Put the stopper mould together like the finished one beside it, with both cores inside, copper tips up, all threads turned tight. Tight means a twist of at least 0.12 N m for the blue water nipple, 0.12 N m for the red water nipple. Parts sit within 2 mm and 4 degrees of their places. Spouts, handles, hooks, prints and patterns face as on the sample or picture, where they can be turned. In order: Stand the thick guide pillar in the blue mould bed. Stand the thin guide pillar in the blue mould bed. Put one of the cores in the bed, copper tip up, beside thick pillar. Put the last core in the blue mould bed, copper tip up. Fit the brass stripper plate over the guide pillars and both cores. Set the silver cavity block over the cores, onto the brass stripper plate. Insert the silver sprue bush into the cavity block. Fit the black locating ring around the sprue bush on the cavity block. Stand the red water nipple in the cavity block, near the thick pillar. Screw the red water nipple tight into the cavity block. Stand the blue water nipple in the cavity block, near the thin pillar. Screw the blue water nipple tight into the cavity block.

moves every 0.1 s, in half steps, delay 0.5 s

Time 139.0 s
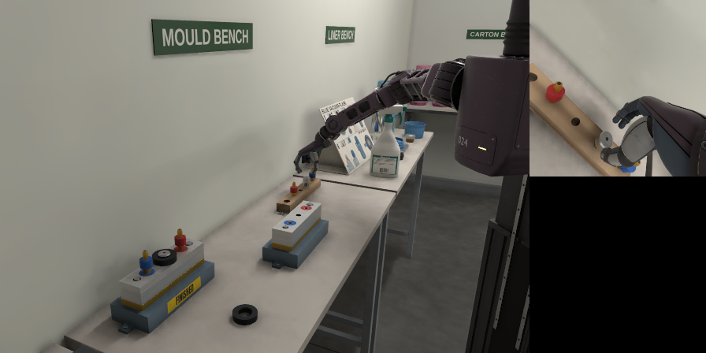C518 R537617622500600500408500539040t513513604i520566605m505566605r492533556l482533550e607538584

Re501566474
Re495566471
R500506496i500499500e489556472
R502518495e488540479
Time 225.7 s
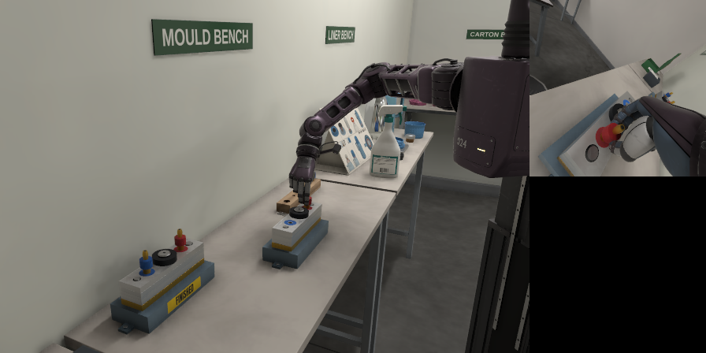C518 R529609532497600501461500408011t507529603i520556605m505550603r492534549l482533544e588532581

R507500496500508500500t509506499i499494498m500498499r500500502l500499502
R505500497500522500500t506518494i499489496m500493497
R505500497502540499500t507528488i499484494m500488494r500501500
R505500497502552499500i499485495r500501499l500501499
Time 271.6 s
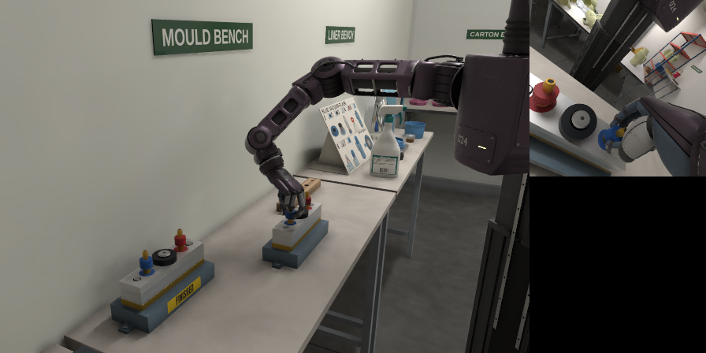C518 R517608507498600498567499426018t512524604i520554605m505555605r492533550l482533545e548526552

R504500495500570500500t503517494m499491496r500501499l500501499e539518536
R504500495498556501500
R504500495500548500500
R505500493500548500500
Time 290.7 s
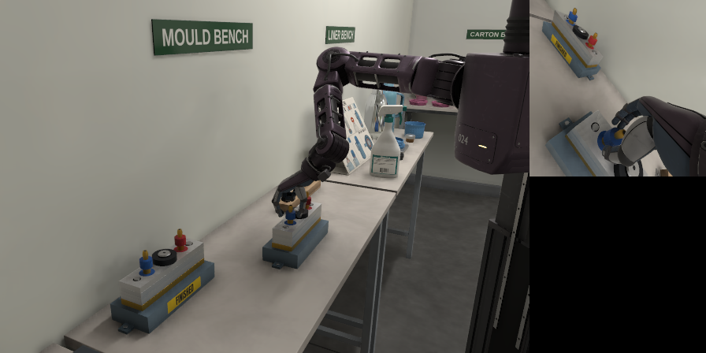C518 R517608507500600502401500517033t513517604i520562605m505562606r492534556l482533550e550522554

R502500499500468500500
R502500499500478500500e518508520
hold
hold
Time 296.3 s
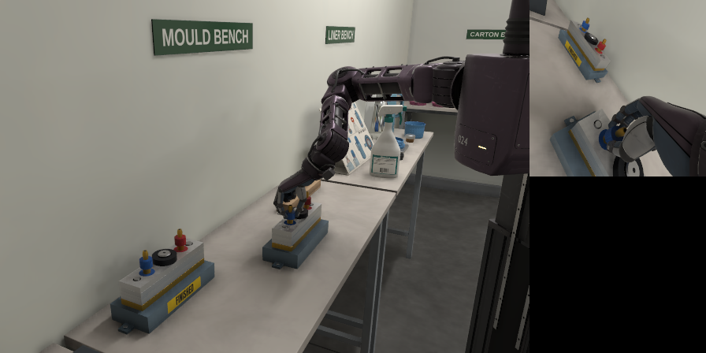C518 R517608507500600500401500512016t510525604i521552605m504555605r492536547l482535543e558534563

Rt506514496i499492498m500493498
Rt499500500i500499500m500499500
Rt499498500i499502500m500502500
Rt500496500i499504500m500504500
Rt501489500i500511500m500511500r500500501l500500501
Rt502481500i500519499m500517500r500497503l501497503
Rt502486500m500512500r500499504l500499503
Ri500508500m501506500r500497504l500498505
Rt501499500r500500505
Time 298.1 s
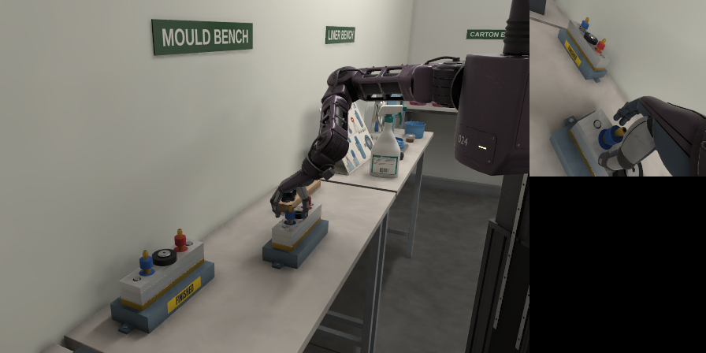C518 R517608507500600500401500513052t513507604i520572606m505572605r492534555l482533549e558534563

R497428511500496500500
R487424530500490500500e541464536
R482430545500486500500
R480440550500486500500
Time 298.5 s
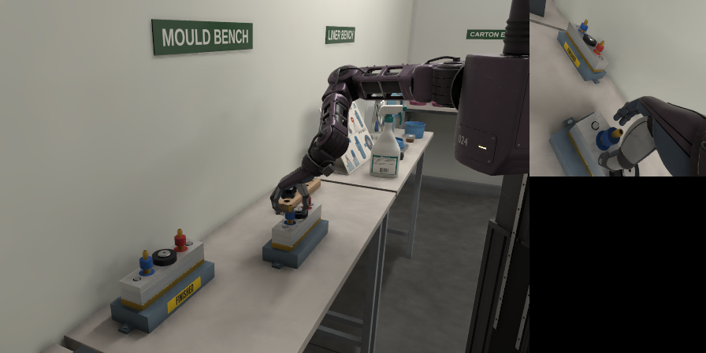C518 R517605507500600500401500513052t513507604i520572606m505572605r492534555l482533550e558533564

R485454543500488500500
R487466530501490502500
R494480517
R497490506500496500500
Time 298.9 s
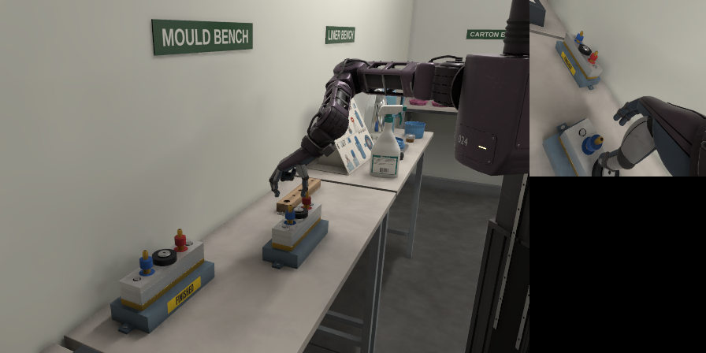C518 R516593509500600500400500510052t513507604i520572606m505572605r492534555l482533550e563528568

hold
R501500497500500500500
R501500497
hold
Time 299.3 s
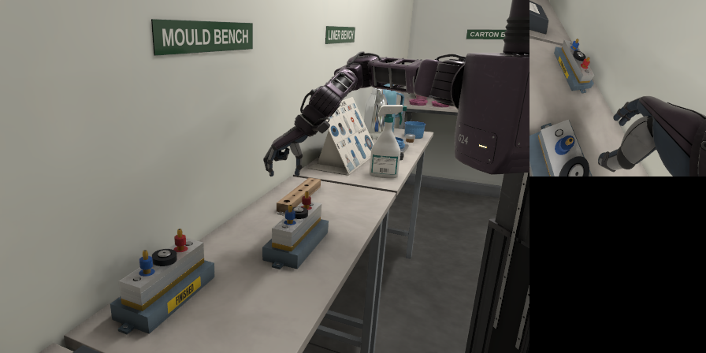C518 R513583518500600500400500501052t513507604i520572606m505572605r492534555l482533550e572525574

hold
hold
hold
hold
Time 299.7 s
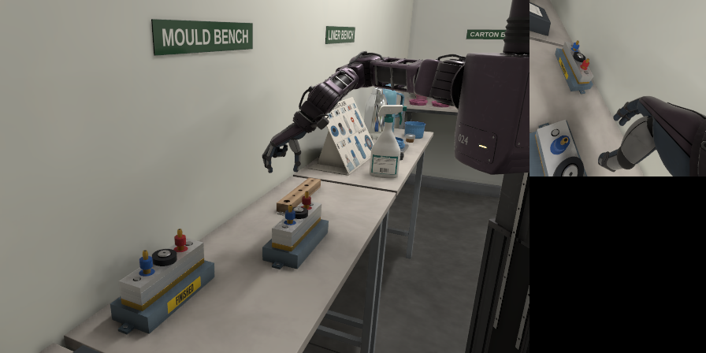C518 R512582519500600500400500500052t513507604i520572606m505572605r492534555l482533550e574525575

hold
hold
hold
hold
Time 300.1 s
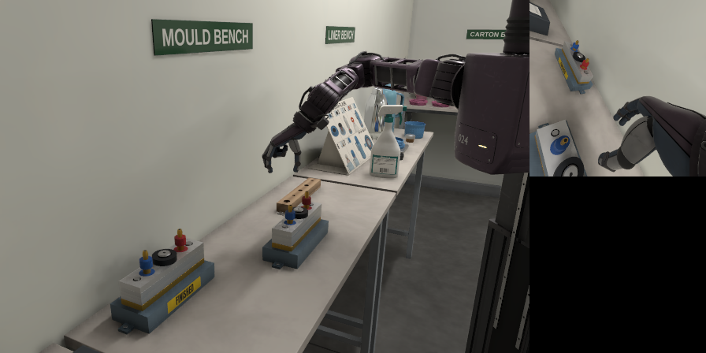C518 R512582519500600500400500500052t513507604i520572606m505572605r492534555l482533550e573525575

hold
hold
hold
hold
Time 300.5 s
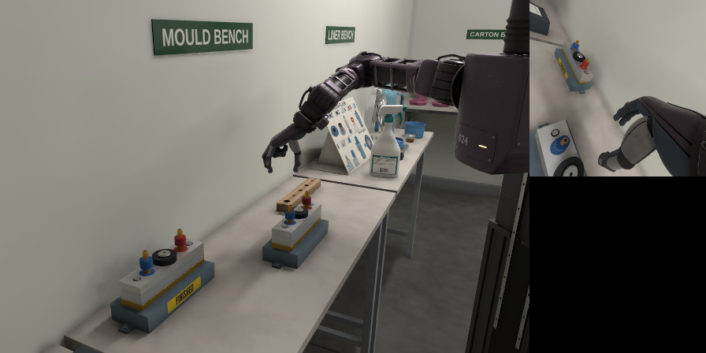C518 R512582519500600500400500500052t513507604i520572606m505572605r492534555l482533550e573525575

done
